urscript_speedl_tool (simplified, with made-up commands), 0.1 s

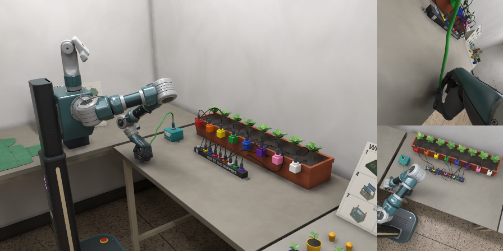R -264 827 1700, -12 94 -33, 94 0 -34, 3, tips 19 33 107, 19 58 108, 7 43 70, -10 40 63, -21 39 56. Base. Camera 836, -1 35 94, 100 4 0

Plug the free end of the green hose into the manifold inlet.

speedl(in_tool([-0.018, -0.001, -0.038, 0.00, 0.00, 0.00]), a=5)
rq_move(255)
set_thumb([0.000, 0.000, 0.000])
set_index([0.006, -0.008, -0.009])
set_middle([0.000, 0.000, -0.017])
set_ring([0.000, -0.001, -0.013])
set_little([0.000, 0.000, 0.000])
set_base([0.000, 0.000, 0.00])
